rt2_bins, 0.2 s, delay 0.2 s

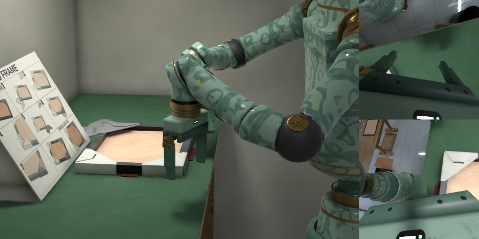R 397 13 91, -15 63 -76, 97 24 0, 0. L 460 256 81, 0 -1 -100, 56 83 0, 110. Base. Camera 463 1506 570, 1 -96 -29, -100 -1 0

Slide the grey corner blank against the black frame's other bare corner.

0 128 128 128 128 128 128 255 128 128 128 128 128 128 0 139 127 107
